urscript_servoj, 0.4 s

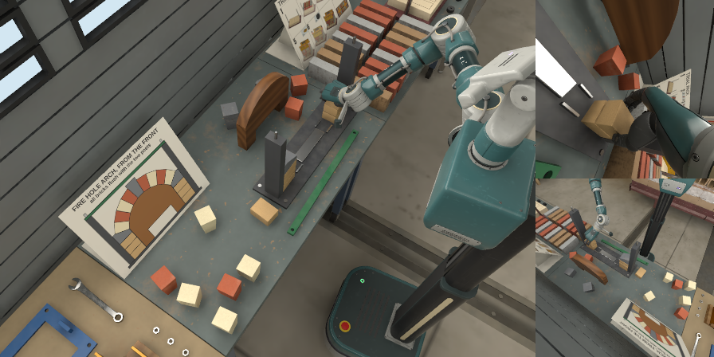R joints 69 68 -113 100 15 -60 73, 483 -435 89, -7 -50 -86, 99 -14 0, 50, tips 15 14 125, 23 79 126, 6 79 125, -11 43 56, -22 42 51. Torso joints 881. Base. Camera 239 658 1369, 22 -46 -86, -90 -43 1
servoj([1.2119, 1.1903, -1.9729, 1.7502, 0.2537, -1.0415, 1.2687])
rq_move(123)
set_thumb([0.015, 0.014, 0.125])
set_index([0.023, 0.079, 0.126])
set_middle([0.006, 0.079, 0.125])
set_ring([-0.011, 0.043, 0.056])
set_little([-0.022, 0.042, 0.051])
set_torso([0.881])
set_base([0.000, 0.000, 0.0000])

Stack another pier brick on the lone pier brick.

servoj([1.1989, 1.1866, -1.9729, 1.7294, 0.2438, -1.0233, 1.2776])
rq_move(163)
set_thumb([0.017, 0.053, 0.113])
set_index([0.022, 0.057, 0.121])
set_middle([0.005, 0.059, 0.119])
set_base([0.000, 0.000, 0.0003])
